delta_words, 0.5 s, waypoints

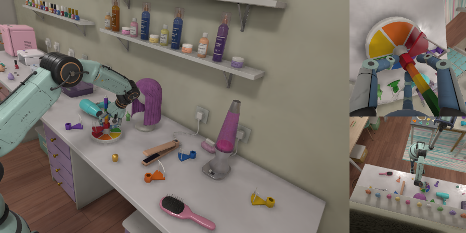R -281 616 1024, -48 86 17, -79 -51 33, 43, tips 0 -29 146, 26 15 146, -25 15 146. Base. Camera 693, 6 46 89, 99 -12 0

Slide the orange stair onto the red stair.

R right 16 up 24 near 9 cw 1 tipleft 1 open 1t500499500i500500501m499501500 B500500500
